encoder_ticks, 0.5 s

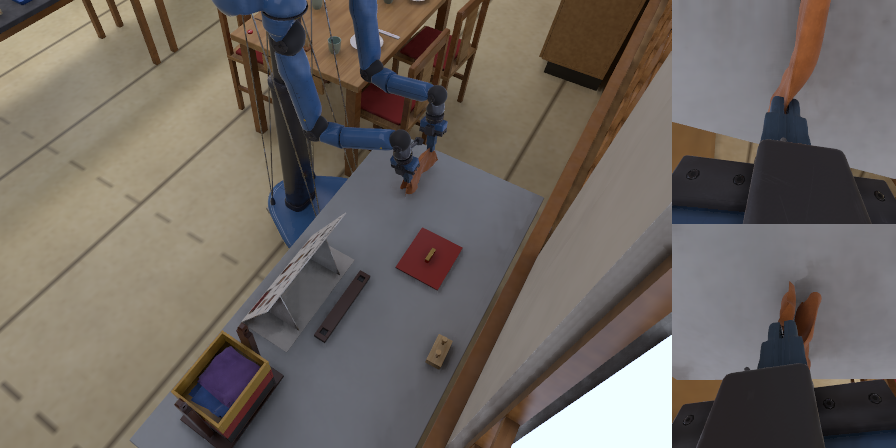R joints -13 7 99 9 -94 105, 503 -82 127, 16 20 -97, -99 2 -16, 3. L joints -9 6 100 10 -94 -78, 500 110 125, 16 -21 -96, -99 -5 -16, 3. Torso joints 784. Base. Camera 957 -1233 1531, -33 48 -82, 83 56 0
1902,2128,3170,2156,980,3239,3,1947,2112,3186,2165,975,1164,3,784,0,0,2048

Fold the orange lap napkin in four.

1892,2080,3169,2146,1043,3239,6,1938,2061,3188,2157,1042,1164,0,784,0,0,2048
